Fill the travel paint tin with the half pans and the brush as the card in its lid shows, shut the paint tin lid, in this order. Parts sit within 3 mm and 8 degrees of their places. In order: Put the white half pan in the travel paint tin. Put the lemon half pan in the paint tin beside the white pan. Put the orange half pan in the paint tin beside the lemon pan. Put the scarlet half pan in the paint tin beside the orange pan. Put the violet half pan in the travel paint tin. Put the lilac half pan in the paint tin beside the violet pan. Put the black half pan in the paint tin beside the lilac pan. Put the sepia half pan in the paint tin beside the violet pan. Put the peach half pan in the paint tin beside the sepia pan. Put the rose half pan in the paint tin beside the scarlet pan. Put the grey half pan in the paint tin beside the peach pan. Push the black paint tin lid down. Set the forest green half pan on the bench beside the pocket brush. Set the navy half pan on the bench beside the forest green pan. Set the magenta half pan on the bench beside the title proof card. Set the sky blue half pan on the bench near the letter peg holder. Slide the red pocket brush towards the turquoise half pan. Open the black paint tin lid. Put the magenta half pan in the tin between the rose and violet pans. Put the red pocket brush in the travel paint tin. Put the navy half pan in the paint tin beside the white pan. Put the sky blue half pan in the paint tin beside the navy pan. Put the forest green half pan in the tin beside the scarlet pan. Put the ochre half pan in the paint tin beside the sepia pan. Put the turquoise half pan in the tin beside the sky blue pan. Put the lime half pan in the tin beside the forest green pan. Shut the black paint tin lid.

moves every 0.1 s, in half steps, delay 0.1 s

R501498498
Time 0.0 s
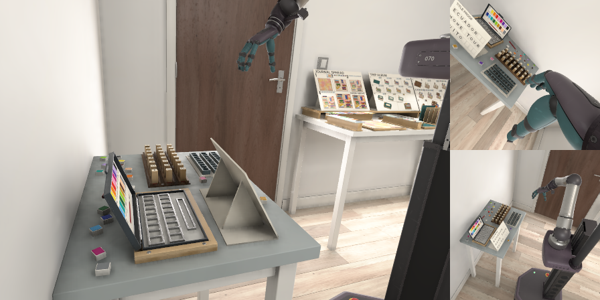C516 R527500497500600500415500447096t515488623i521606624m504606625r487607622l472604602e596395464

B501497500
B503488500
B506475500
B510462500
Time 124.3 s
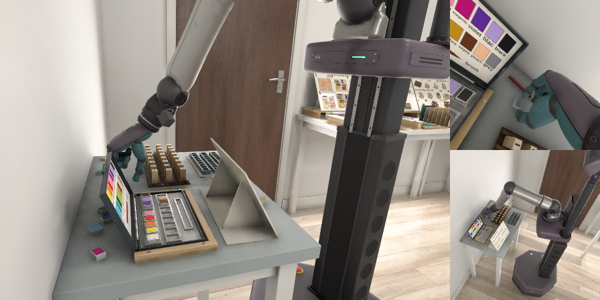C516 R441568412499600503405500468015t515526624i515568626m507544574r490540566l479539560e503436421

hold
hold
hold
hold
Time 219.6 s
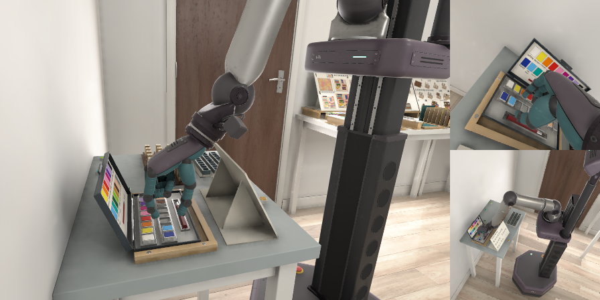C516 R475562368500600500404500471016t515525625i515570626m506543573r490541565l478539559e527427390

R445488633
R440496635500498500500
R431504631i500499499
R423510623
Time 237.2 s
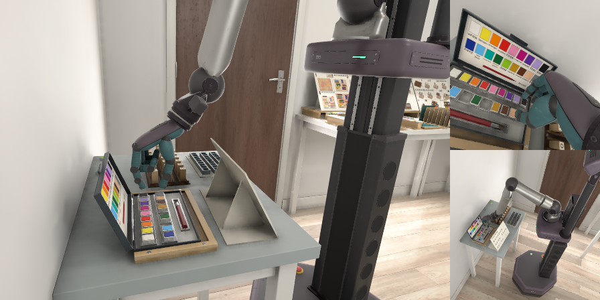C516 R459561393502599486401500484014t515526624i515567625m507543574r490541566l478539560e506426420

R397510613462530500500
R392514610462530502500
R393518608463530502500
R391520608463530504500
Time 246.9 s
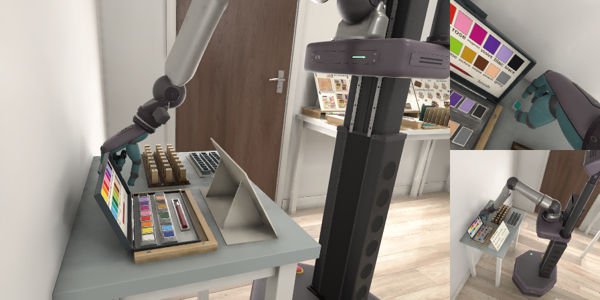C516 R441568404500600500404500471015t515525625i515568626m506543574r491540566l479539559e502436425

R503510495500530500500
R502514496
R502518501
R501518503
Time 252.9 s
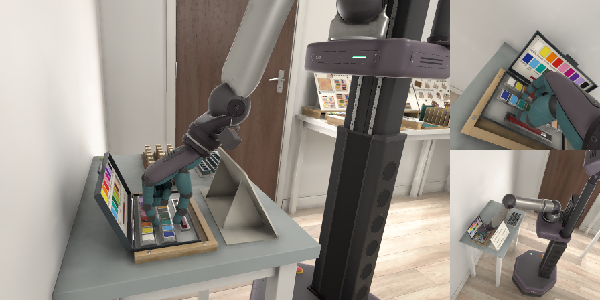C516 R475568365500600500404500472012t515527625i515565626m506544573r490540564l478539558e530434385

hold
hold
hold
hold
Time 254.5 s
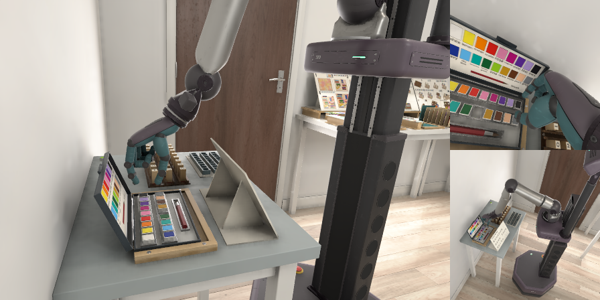C516 R457560396500599489400500494018t515524625i515570626m506544574r490540566l479539559e509426416

R413508627487528500500
R412510624487528500500
R412512624487528500500
R410510623488528503500
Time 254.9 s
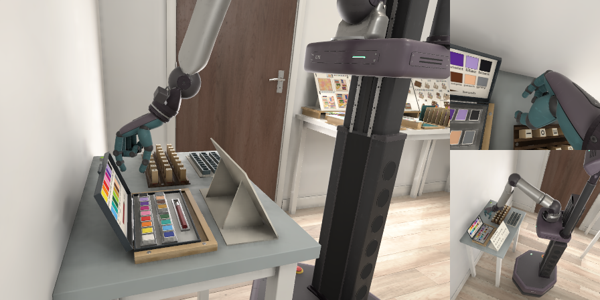C516 R442562415498598482400500509018t515524625i515570626m506544574r490540566l479539559e501430435

R411512621488528503500
R411512621488528503500
R412514620488526503500
R412514620489526504500
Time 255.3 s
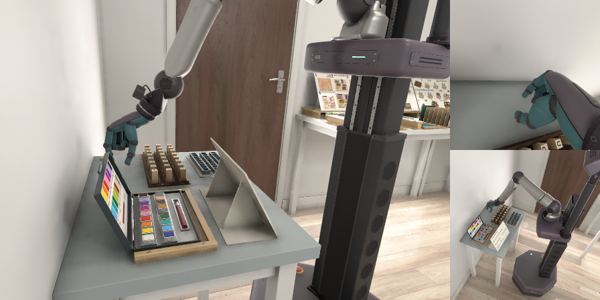C516 R430563431495597477403500522018t515524625i515570626m506544574r490540566l479539559e498435447

R416514615488526506500
R421514611488524506500
R428514599491522505500
R440514584491518505500
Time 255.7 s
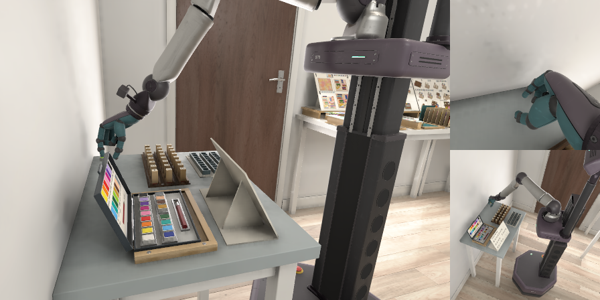C516 R414566452489595471407500537018t515524625i515570626m506544574r490540566l479539559e497447464

R460510556
R481504531496508503500
hold
hold
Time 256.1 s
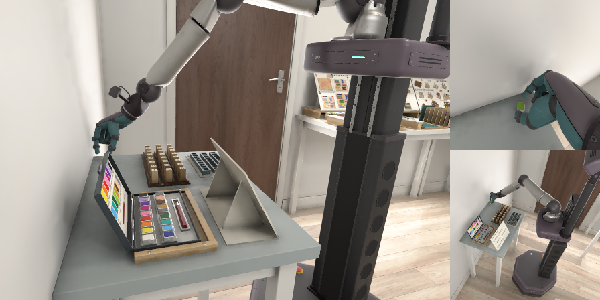C516 R407568461486594469410500543018t515524625i515570626m506544574r490540566l479539560e498452468

hold
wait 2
R503498499
R504498497
hold
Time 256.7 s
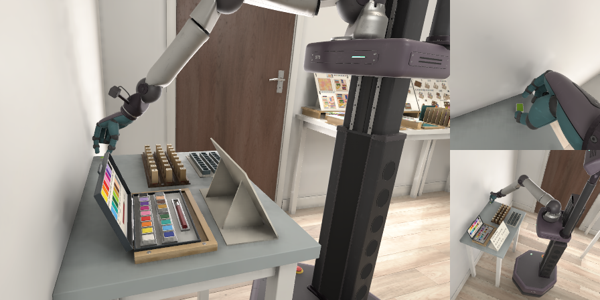C516 R407568461485594469410500544018t515524625i515570626m506544574r490540566l479539560e497452467

hold
hold
R504506500500498500500
R504516500
R504522500
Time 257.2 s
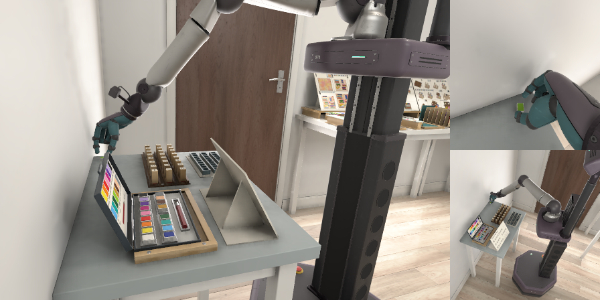C516 R407568460485594469410500543018t515524625i515570626m506544574r490540566l479539559e498453468

R504522500500498500500
hold
hold
hold
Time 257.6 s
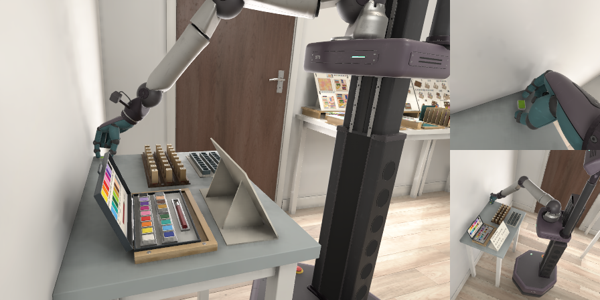C516 R408572461486594469409500542018t515524625i515570626m506544574r490540566l479539560e498456469

Rt500506500i500495500
hold
R503500499t500506500i500494500
Rt500505500i500494500
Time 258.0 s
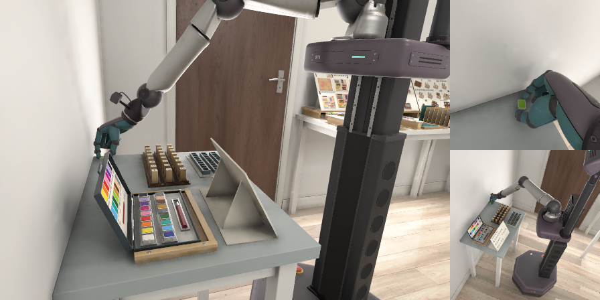C516 R408572461486594469409500542011t515529625i515566626m506544574r490540566l479539560e498456469

Rt500505500i500494500
Rt500502499i500498499
Rt500503499i500498499m500500499r500500499l500500499
Rm500500498r500500498
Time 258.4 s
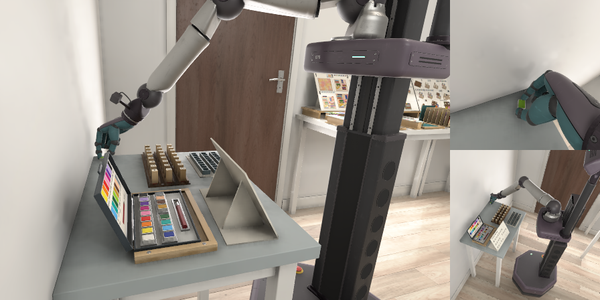C516 R408572460486594469409500542008t515531625i515563626m506544574r490540566l479539559e498456469

Rl500500498
Rt500502499
hold
hold
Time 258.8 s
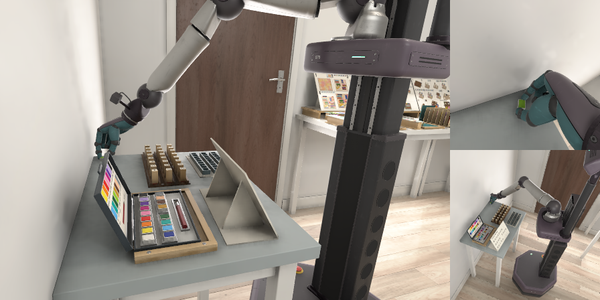C516 R408572460486594469409500542008t515531624i515563626m506544572r490540564l478539558e498456469

R502486501
R504476495500498500500
R520466476500488500500
R539466450500476500500
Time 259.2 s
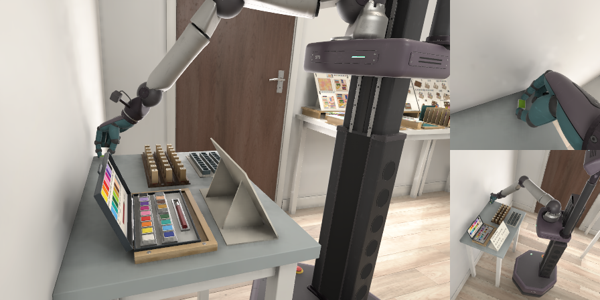C516 R408570460486594469409500541008t515530624i515563626m506544572r490540564l478539558e498454469

R558472426500464500500
R567480410500456500500
R567490406500454500500
R562500412500458500500
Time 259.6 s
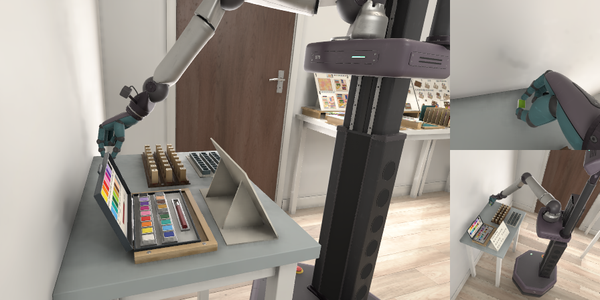C516 R418567447493594467402500521008t515530624i515563626m506544572r490540564l478539558e500448476

R545516439500470500500
R527528466
R512530488
R504524495m500500499r500500499
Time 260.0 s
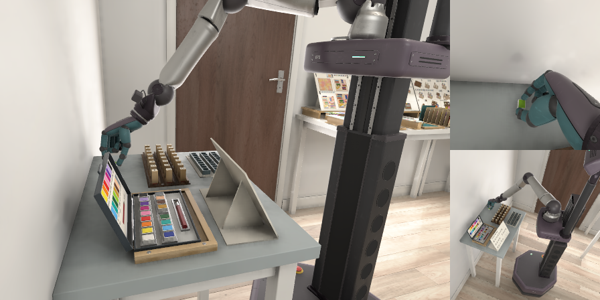C516 R423569440497594467400500509008t515530624i515563626m506544572r490540564l478539558e501450479

R504514497t500501500i500499500r500500499
Rt500499500i500501500m500500501r500500501
Rt500496500i500503500m500500501r500500501
Rt500496500i500504500
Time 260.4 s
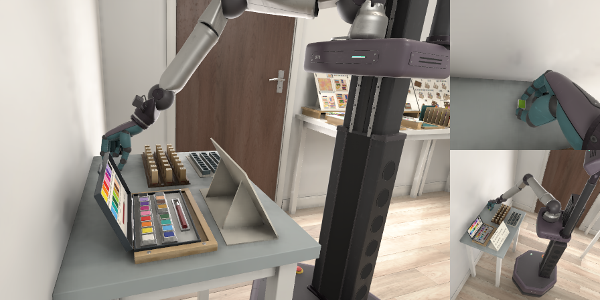C516 R423572439498594466400501508010t515529624i515564626m506544573r490540564l478539557e501453479

Ri500504500
Rr500500501l500500501
Rm500500501l500500502
hold
Rr500500501
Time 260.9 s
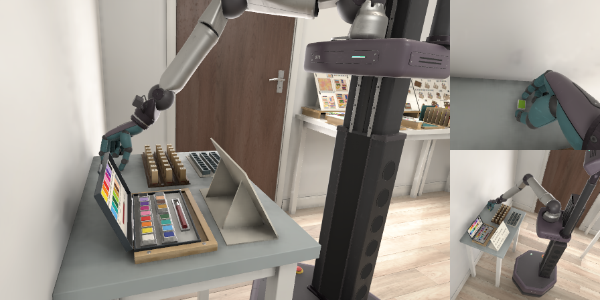C516 R423572439498594466400501508015t515526624i515568626m506544574r490540566l478539559e501453479

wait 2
R502488501
R502478501502498501500t500499500
R501472498511486501500
R500474496522472500500
R500480491535458501500
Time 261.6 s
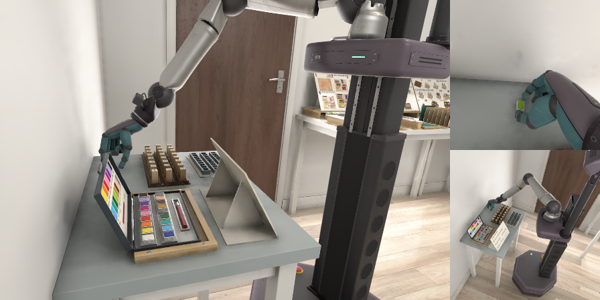C516 R423570440498595468400500507015t515526624i515568626m506544574r490540566l478539559e501451479

R500488491542452505500
R500492491545450508500
R502498492540454508500
R503496495528468507500
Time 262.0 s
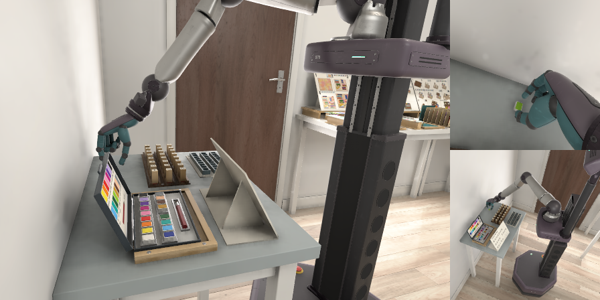C516 R423568439502600490402500480016t515525624i515568626m506544574r490540566l478539559e498446470

R504498497516482503500
hold
hold
hold
